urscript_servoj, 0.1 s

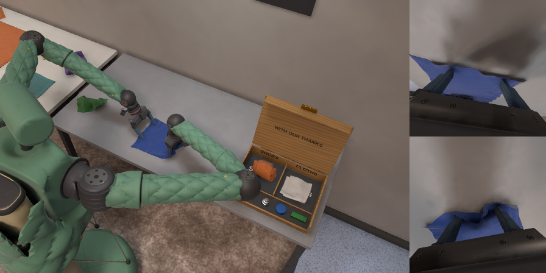R joints 81 63 -98 126 -102 76 -13, 595 -272 814, 1 5 -100, -98 22 0, 75. L joints 100 27 -122 114 -84 32 -16, 641 -79 816, -4 -50 -86, 100 -7 0, 104. Torso joints 623. Base. Camera -353 -814 2258, 58 23 -78, 42 -91 4
servoj([1.4209, 1.1031, -1.7174, 2.2075, -1.7886, 1.3322, -0.2249]) # right
rq_move(81) # right
servoj([1.7445, 0.4732, -2.1228, 1.9819, -1.4693, 0.5556, -0.2716]) # left
rq_move(15) # left
set_torso([0.623])
set_base([0.000, 0.000, 0.0000])

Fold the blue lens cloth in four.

servoj([1.4183, 1.1241, -1.7177, 2.2098, -1.7898, 1.3311, -0.2433]) # right
servoj([1.7425, 0.4707, -2.1254, 1.9793, -1.4696, 0.5581, -0.2739]) # left
